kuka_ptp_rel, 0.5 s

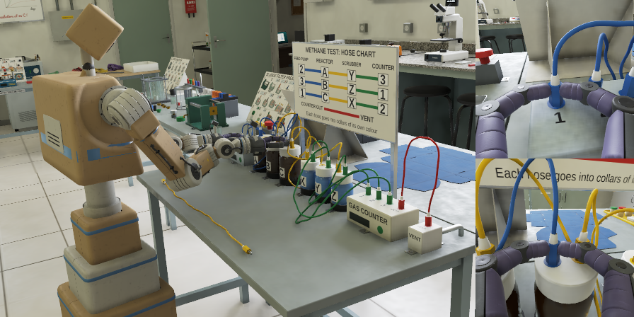R joints 32 -2 -41 73 60 -20 93, 637 -235 156, 93 -36 -1, -36 -93 0, 7, tips 0 -13 131, 0 10 131. L joints 51 13 -75 46 30 -3 150, 705 150 95, 96 -28 -1, -28 -96 0, 7, tips 0 13 130, 0 -11 131. Torso joints 443. Base. Camera -520 -1652 629, 53 80 -28, 82 -57 -7

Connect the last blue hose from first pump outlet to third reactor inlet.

R: PTP_REL {A1 0.04, A2 0.02, A3 0.05, A4 0.00, A5 -0.06, A6 -0.01, A7 0.01}
R: GRIP(24.9)
R: SET_thumb({thumb_x 0.0, thumb_y -28.2, thumb_z 12.4})
R: SET_index({index_x 0.0, index_y 38.9, index_z 20.3})
L: PTP_REL {A1 -0.05, A2 0.06, A3 -0.03, A4 0.16, A5 0.08, A6 -0.06, A7 -0.04}
L: GRIP(16.0)
L: SET_thumb({thumb_x 0.0, thumb_y 23.6, thumb_z 13.1})
L: SET_index({index_x 0.0, index_y -32.1, index_z 21.2})
